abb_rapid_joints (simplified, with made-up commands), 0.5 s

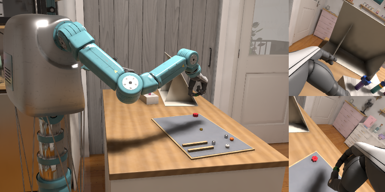R joints 29 47 1 89 52 -77 7, 528 -454 139, 2 17 -99, 100 -9 0, 3, tips 18 33 106, 18 59 108, 6 44 66. L joints 52 14 3 35 77 -68 -6, 635 193 95, -8 -92 -37, -99 4 12, 96, tips 15 12 123, 21 -106 124, 4 -106 125. Torso joints 382. Base. Camera -360 -1256 463, 57 77 -27, 81 -59 2
T_ROB_R: MoveAbsJ [29.3,47.2,1.1,88.6,52.3,-77.1,7.2], v10, fine, tool0;
T_ROB_R: g_MoveTo 3.2;
T_ROB_R: Set_thumb [18.2,33.2,106.1];
T_ROB_R: Set_index [18.2,58.7,108.2];
T_ROB_R: Set_middle [6.4,44.2,65.6];
T_ROB_L: MoveAbsJ [51.8,14.3,2.7,34.6,76.9,-67.7,-6.2], v10, fine, tool0;
T_ROB_L: g_MoveTo 96.0;
T_ROB_L: Set_thumb [15.2,12.0,123.1];
T_ROB_L: Set_index [21.2,-105.6,124.2];
T_ROB_L: Set_middle [4.1,-106.2,125.3];
Set_torso [382.2];
Set_base [0.0,0.0,0.0];

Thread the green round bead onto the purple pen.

T_ROB_R: MoveAbsJ [48.3,50.2,-3.6,90.1,56.4,-93.4,11.6], v300, fine, tool0;
T_ROB_R: g_MoveTo 0.0;
T_ROB_R: Set_thumb [18.2,35.2,104.9];
T_ROB_R: Set_index [19.4,54.9,106.8];
T_ROB_R: Set_middle [6.4,43.7,65.9];
T_ROB_L: Set_thumb [15.1,11.9,123.1];
Set_base [-0.3,-0.1,0.0];
